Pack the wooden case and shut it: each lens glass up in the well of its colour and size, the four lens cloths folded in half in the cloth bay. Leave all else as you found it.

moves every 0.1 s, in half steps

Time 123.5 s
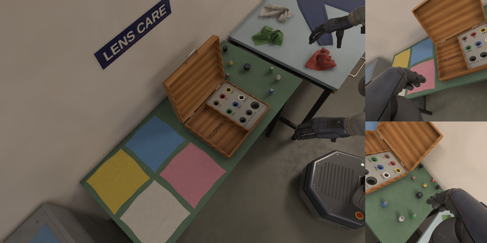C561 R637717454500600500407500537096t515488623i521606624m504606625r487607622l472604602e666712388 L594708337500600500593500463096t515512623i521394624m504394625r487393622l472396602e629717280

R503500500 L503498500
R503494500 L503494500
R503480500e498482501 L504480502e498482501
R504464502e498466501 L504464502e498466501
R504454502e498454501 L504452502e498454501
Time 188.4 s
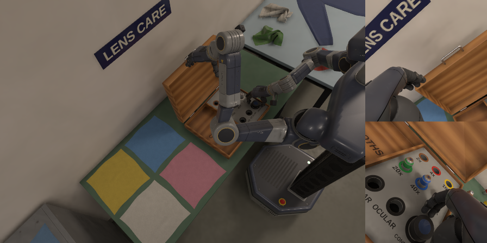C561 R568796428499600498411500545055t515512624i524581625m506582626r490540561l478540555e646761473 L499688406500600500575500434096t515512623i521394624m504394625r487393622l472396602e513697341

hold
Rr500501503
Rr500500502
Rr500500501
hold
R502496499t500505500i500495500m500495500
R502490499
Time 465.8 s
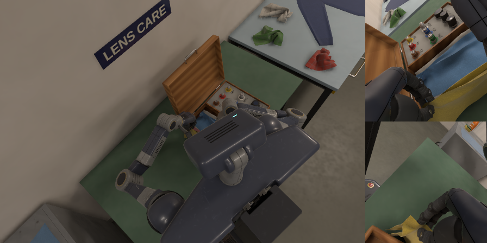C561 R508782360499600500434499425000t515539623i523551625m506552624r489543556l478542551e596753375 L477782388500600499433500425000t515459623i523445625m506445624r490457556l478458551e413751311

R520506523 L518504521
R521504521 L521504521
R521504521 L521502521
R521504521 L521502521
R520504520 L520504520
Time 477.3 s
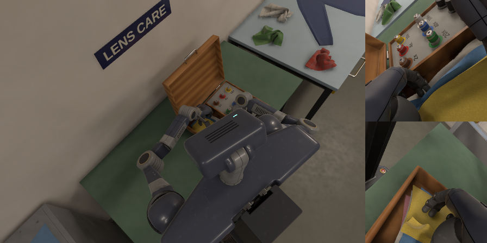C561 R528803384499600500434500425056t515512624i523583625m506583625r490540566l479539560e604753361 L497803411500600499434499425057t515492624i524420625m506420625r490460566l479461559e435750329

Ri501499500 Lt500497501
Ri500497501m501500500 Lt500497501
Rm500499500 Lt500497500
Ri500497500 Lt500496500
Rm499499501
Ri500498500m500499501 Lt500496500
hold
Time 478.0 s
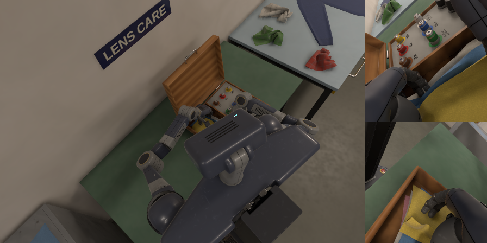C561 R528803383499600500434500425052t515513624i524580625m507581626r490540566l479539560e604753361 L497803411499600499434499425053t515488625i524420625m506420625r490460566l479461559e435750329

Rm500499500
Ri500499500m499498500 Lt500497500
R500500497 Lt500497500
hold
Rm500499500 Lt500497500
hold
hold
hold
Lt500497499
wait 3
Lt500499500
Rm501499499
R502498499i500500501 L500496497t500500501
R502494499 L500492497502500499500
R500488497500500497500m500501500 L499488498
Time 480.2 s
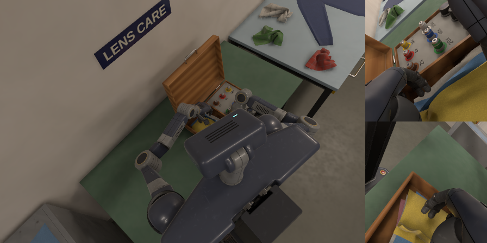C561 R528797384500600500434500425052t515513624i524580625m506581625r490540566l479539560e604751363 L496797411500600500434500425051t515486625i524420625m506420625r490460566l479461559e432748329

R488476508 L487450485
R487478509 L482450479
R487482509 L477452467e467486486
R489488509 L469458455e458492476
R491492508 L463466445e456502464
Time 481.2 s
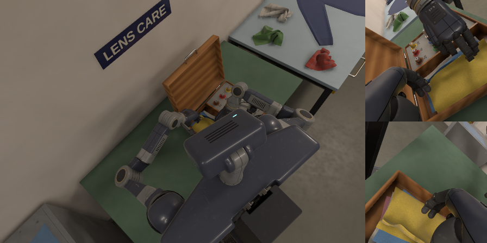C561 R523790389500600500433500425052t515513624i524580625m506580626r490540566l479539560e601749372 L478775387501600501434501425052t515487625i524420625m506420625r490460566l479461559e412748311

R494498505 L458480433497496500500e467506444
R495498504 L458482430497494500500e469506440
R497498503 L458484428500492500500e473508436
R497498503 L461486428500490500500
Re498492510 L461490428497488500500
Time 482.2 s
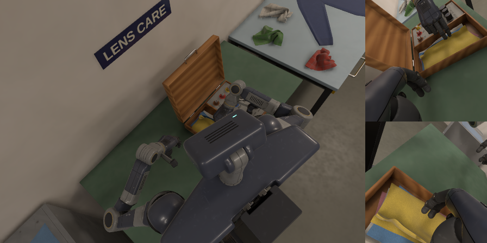C561 R521790392501600500433500425052t515513624i524580625m506580626r490540566l479539560e599748375 L456768349501600501449501414052t515487625i524420625m506420625r490460566l479461559e404756272

R497498500 L473494447498490501500e506502439
L479496457498492501500
R500500500 L484496469
L489496478500498500500
R500498500 L494498487500498500500
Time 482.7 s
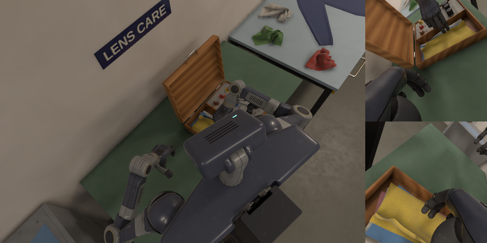C561 R520790392501600500433500425052t515513624i524580625m506580626r490540566l479539560e599748375 L451767339501600501454501411052t515487625i524420625m506420625r490460566l479461559e406757259

hold
hold
hold
R500502500t500508500i500492500m500491500
R497502503t500512500i500488500m500488500
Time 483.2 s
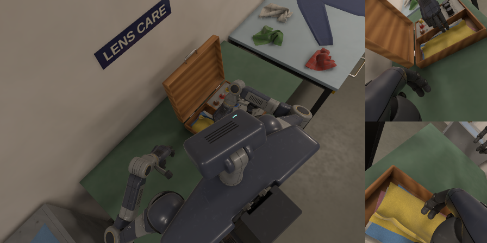C561 R520790393501600500433500425049t515515624i524579625m506579626r490540566l479539560e599748376 L450767339501600500455501411052t515487625i524420625m506420625r490460566l479461559e406757258

R492504507t500504500i500495500m500495500
R491506511t500507499i500497500m500497499r500500499l500500499
R489508512t500501500i500497500m500497500r499500500l501500500
R488510513500498500500t500503500l501500500
R488512513t500502500i500498500m500498500l500500501
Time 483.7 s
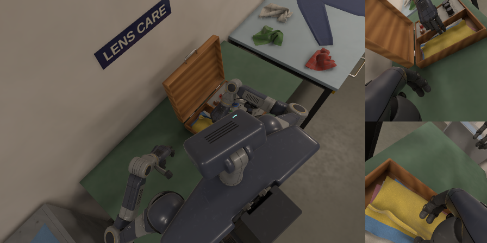C561 R517793396501600500434500425029t515524624i524568625m506568626r490540566l479539560e596748379 L450767339501600500455501411052t515487625i524420625m506420625r490460566l479461559e406757258

R491514511t501514497i499494499m500494498r500500498l500500498
R495516507t500502500i500499500m500498499r501500500l500500499
R497518503t500508498i499495499m500495498r501500498l500500498
R498518501t499494502i500503501m500503501r500500501l500500501
R500516500
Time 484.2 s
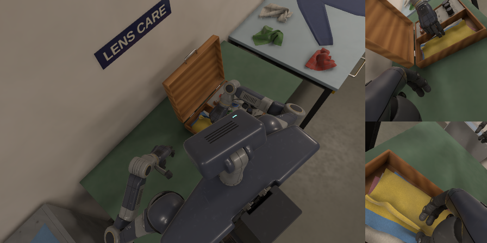C561 R516797398501600500434500425018t515532623i523565625m506564624r490540565l479539558e594750380 L450767339501600500455501411052t515487625i524420625m506420625r490460566l479461559e406757258

R502512499
R502510499
R502508499
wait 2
R500500497
hold
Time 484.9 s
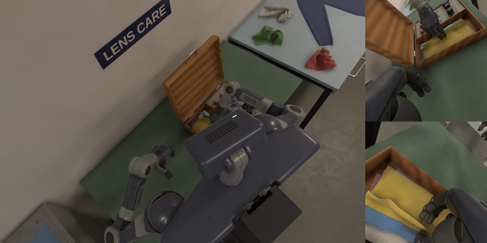C561 R516800398501600500434500425027t515526625i523568626m506568625r490540566l478539559e593751379 L450767339501600500455501411052t515487625i524420625m506420625r490460566l479461559e406757258

hold
Rt500506500i500495500m500496500
Rt500507500i500494500
Rt500507500i500494500m500495500
Rt500506500i500494500m500495500
Rt500505500i500494500m500495500
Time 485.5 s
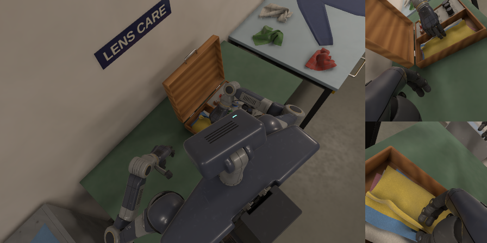C561 R516800398501600500434500425014t515533625i523562626m506563625r490540566l478539559e593751379 L450767339501600500455501411052t515487625i524420625m506420625r490460566l479461559e406757258

Rt500505499i500493499m500495500
Rt500506499i500493499m500495500
Rt500505500i500494500m500495500
Ri500495500m500495500
Rt500504500i500494499m500495500
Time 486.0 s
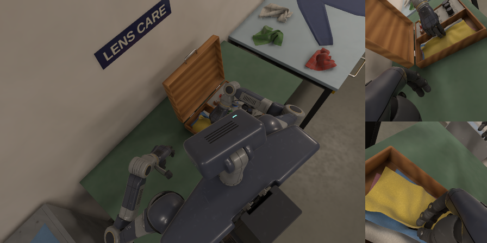C561 R516800398501600500434500425000t515540625i524553626m506555626r490540566l478539559e593751379 L450767339501600500455501411052t515487625i524420625m506420625r490460566l479461559e406757258

Rt500507499i500494498m500494499
Rm500494499
Rt501503499m500493499
Rt501507497i498497499m500496498
Rt502512496i498495499m500495497r500500497l501500498
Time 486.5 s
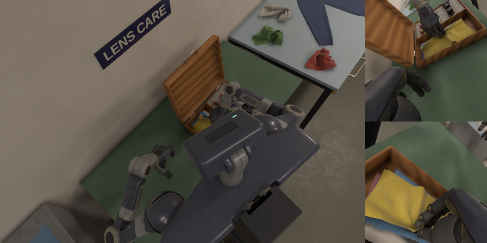C561 R516800398501600500434500425000t514539626i525550625m506551627r490540566l478539559e593751379 L450767339501600500455501411052t515487625i524420625m506420625r490460566l479461559e406757258

hold
Rr500500497l501500497
Rm499495497r500500497l501500497
hold
Rr500500497l500500498
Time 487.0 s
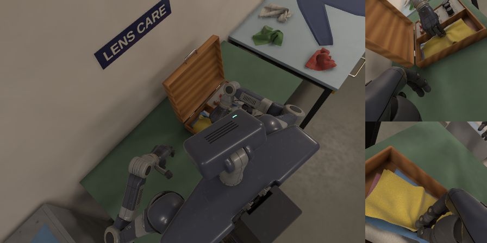C561 R516800398501600500434500425000t514540625i525549625m507552626r490540561l479539555e593751379 L450767339501600500455501411052t515487625i524420625m506420625r490460566l479461559e406757258

Rr500501497l500501498
hold
Rl500501498
Rr500501499l500501499
Rl500501499
Rr500501499
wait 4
R503498500
R504498502501500502500
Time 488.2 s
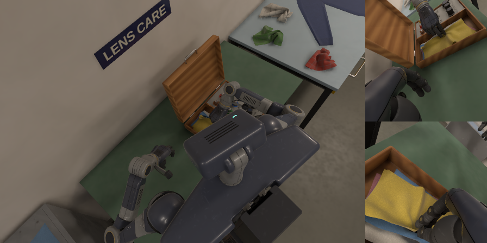C561 R516800398501600500434500425000t514540625i525549625m507552626r490542558l478541552e593751379 L450767339501600500455501411052t515487625i524420625m506420625r490460566l479461559e406757258

R505496503
R505496503
R507496505
R505496506500502500500
R507498505
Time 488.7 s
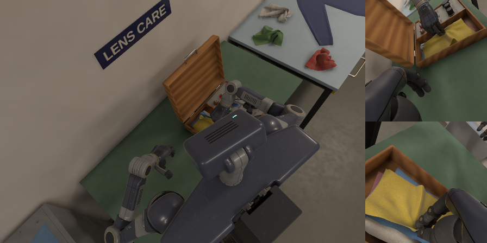C561 R517799400500600500434500425000t514540625i525549625m507552626r490542558l478541552e594751379 L450767339501600500455501411052t515487625i524420625m506420625r490460566l479461559e406757258

R507498505
R505498503e503492503
R505498503
R504500502
R503500500
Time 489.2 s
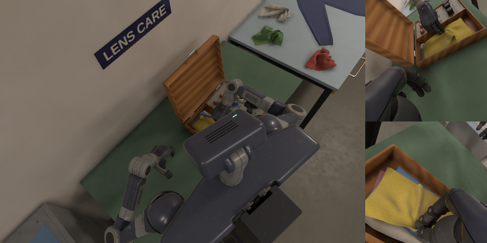C561 R519799401500600500433500425000t514540625i525549625m507552626r490542558l478541552e595750379 L450767339501600500455501411052t515487625i524420625m506420625r490460566l479461559e406757258

hold
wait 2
Rt501507498i499500500m500499498r500500502l501500501
Rt501498499i500509502m500506499r500498503l501499504
Rt501491499i500512500m500510499r500500505l501498506
Rt501490499i500513500m500510500r500499504
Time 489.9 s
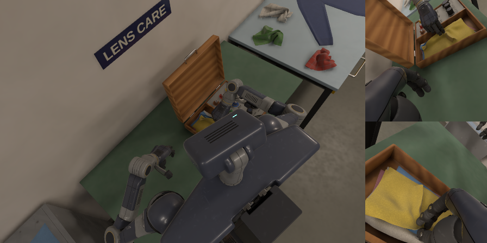C561 R519799401500600500433500425007t515536624i524557627m507559625r490541562l479540557e595750379 L450767339501600500455501411052t515487625i524420625m506420625r490460566l479461559e406757258

Rt500492500l500499504
Ri500505499r500500502
Rr500500502
hold
Rr500500502
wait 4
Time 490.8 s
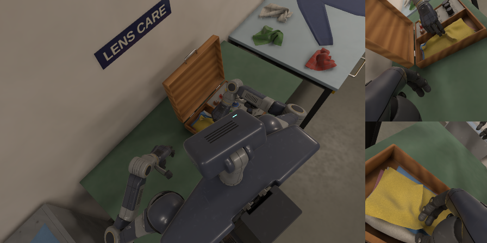C561 R519799401500600500433500425018t515530624i524564625m507564625r490540566l479539560e595750379 L450767339501600500455501411052t515487625i524420625m506420625r490460566l479461559e406757258

R502494499t500498500i500502500m500502500
R500490497
R499484498
R499480498
R499474498
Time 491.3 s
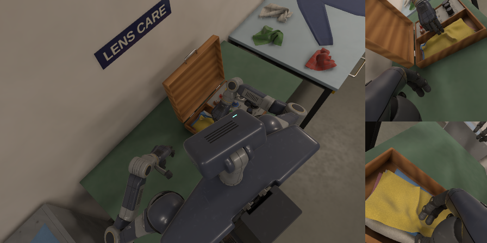C561 R519795401500600500433500425022t515528624i524565625m507565625r490540566l479539560e595749379 L450767339501600500455501411052t515487625i524420625m506420625r490460566l479461559e406757258

R496470498500498500500
R489472502
R481478506
R474486509
R465490512e477490531
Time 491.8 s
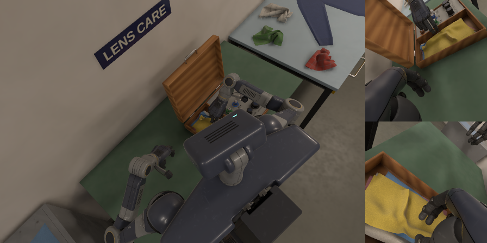C561 R515790403500600500434500425022t515528624i524565625m507565625r490540566l479539560e592747384 L450767339501600500455501411052t515487625i524420625m506420625r490460566l479461559e406757258

R462494514e472490532
R463494516e471494528
R466496513e471496525
R469496511e474496522
R474496509e478496517
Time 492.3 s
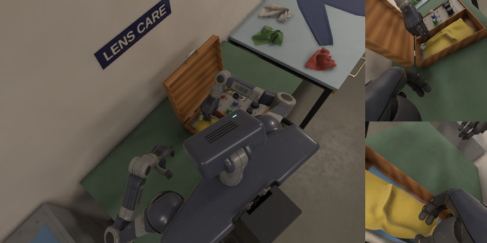C561 R504789408500600500434500425022t515528624i524565625m507565625r490540566l479539560e585745392 L450767339501600500455501411052t515487625i524420625m506420625r490460566l479461559e406757258

R480496507e481496514
R485498505e489496509
R491498502
hold
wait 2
R502500499500498500500
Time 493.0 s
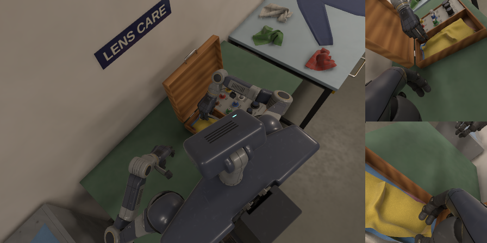C561 R501788409500600500434500425022t515528624i524565625m507565625r490540566l479539560e582744394 L450767339501600500455501411052t515487625i524420625m506420625r490460566l479461559e406757258

R500504500500496500500
R500506500500492500500
R500508500500490500500
R500510500501488502500
R501512502501488502500
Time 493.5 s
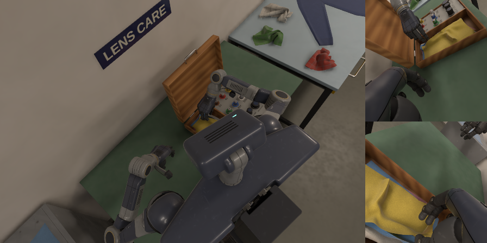C561 R501790409500600500440500420022t515528624i524565625m507565625r490540566l479539560e580744395 L450767339501600500455501411052t515487625i524420625m506420625r490460566l479461559e406757258

R500512503500488500500
R500512503500488500500
R500514500500492500500
R502516499500494500500
R502516499
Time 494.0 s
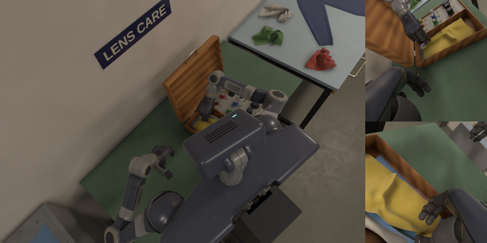C561 R501794410499600500447500415022t515528624i524565625m507565625r490540566l479539560e577745396 L450767339501600500455501411052t515487625i524420625m506420625r490460566l479461559e406757258

R502516499
R500514500
R502512499
R502508499
R502504499
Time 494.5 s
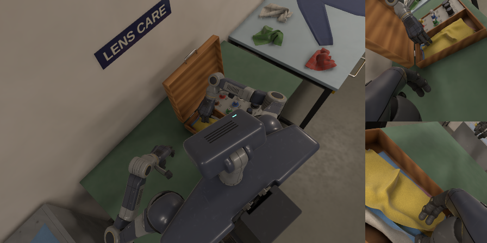C561 R501798410499600500448500415022t515528624i524565625m507565625r490540566l479539560e576746395 L450767339501600500455501411052t515487625i524420625m506420625r490460566l479461559e406757258

hold
hold
hold
Rt500506500i500496500m500495500
hold
Ri500496500m500495500
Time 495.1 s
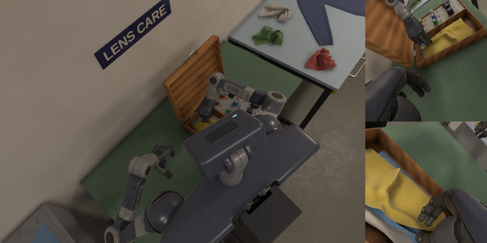C561 R501799410499600500448500415015t515532625i524563625m507562625r490540566l479539560e576746395 L450767339501600500455501411052t515487625i524420625m506420625r490460566l479461559e406757258

Rt500505500i500496500m500495500
Rt500504500i500496500m500495500
Rt500505500i500496500m500495500
Rt500505500i500495500m500495500
Rt500505500i500495500m500495500
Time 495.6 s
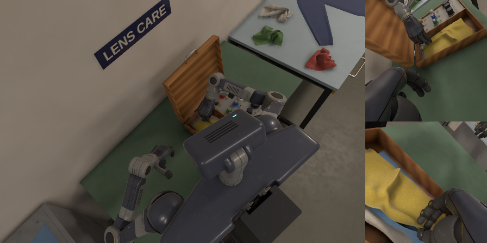C561 R501799410499600500448500415002t515539625i524557625m507555625r490540566l479539560e576746395 L450767339501600500455501411052t515487625i524420625m506420625r490460566l479461559e406757258

Rt500505500i499495500m500494500
Rt500506500i499495500m500494500
Ri500495499m499494499
Rt500504499i500494499
Rt500508497i499497499m499494497
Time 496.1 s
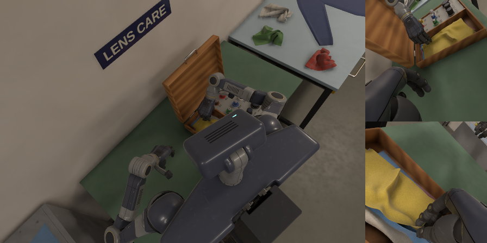C561 R501799410499600500448500415000t515539626i525552626m507551627r490540566l479539560e576746395 L450767339501600500455501411052t515487625i524420625m506420625r490460566l479461559e406757258

Rt501514496i498494498m499492496r500500497l500500498
hold
Rt501515496l501500497
Rr500500497
Rt501515496i499495499l501500497
Rr499500497
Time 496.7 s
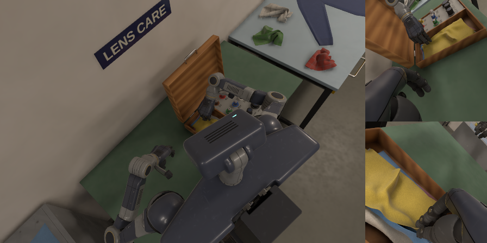C561 R501799410499600500448500415000t515539626i524550626m506550627r491540562l480539556e576746395 L450767339501600500455501411052t515487625i524420625m506420625r490460566l479461559e406757258

Ri498495498r499500497l500500498
Rl500501498
Rr500501498
hold
Rr500501499l500501499
Rr500501499
hold
Rr500501499
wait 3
R501498502
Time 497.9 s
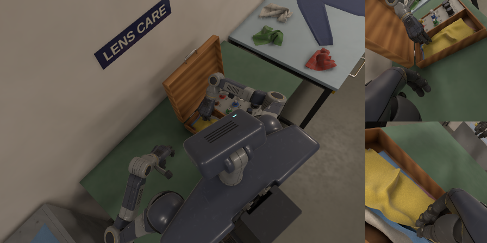C561 R501799410499600500448500415000t515540626i524551626m506551627r490542557l479541552e576746395 L450767339501600500455501411052t515487625i524420625m506420625r490460566l479461559e406757258

R504498505
R507496505
R507496505
R505498506
R505498506
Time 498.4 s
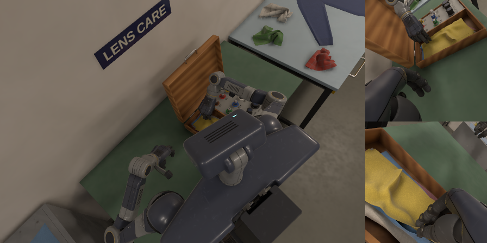C561 R502798412499600500448500415000t515540626i524551626m506551627r490542557l479541552e577746396 L450767339501600500455501411052t515487625i524420625m506420625r490460566l479461559e406757258

R505498506502500499500
R505498506e500490506
R505498506
R507500505
R505500503
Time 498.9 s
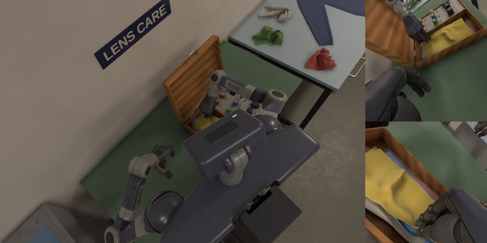C561 R504798414500600500448500415000t515540626i524551626m506551627r490542557l479541552e577745396 L450767339501600500455501411052t515487625i524420625m506420625r490460566l479461559e406757258

R503498503
R501498502
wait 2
Rt501512496i499495498m500494496r500500501
Rt500503498i499502500m500501498r500499504l500500502
Rt500494499i500508500m500510499l501499505
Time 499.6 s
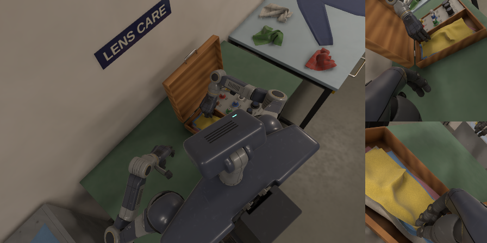C561 R504798415500600500448500415000t515540626i525552626m507552626r490542559l479541553e577744396 L450767339501600500455501411052t515487625i524420625m506420625r490460566l479461559e406757258

Rt500490499i500509500m500512499r500499507l500499504
Rt500489499i500510500m500511500
Rt500494499m500505499r500499503l500500502
Rm500501500r500500501
Rr500500501
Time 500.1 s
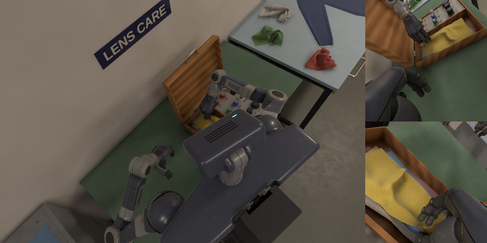C561 R504798415500600500448500415018t515530624i524564626m506564625r490540566l479540558e577744396 L450767339501600500455501411052t515487625i524420625m506420625r490460566l479461559e406757258

Rl500500501
Rl500499501
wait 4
R500494497t500493501i500506500m500507500
R500490497
R500484497t500495500m500505500
R500478497
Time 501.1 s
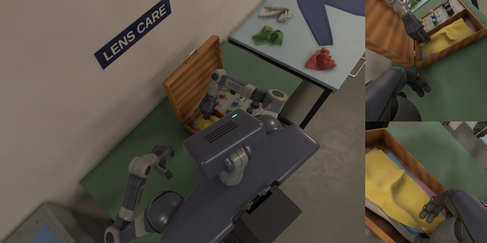C561 R504796415500600500448500415030t515524625i524569626m507570625r490540566l478539559e577744396 L450767339501600500455501411052t515487625i524420625m506420625r490460566l479461559e406757258

R500470497
R502464496
R501460492498504501500
R503456485497510503500e516486500
R506454476497518503500
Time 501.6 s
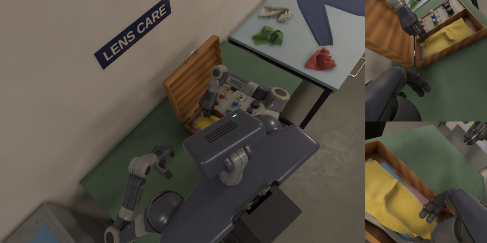C561 R504786413499600500445499417030t515524624i524570626m507570625r490540566l478539559e580741397 L450767339501600500455501411052t515487625i524420625m506420625r490460566l479461559e406757258

R509454471495522504500
R511454467494526505500
R510456465494528505500
R509462468494524502500
R507470475494520502500e525500481
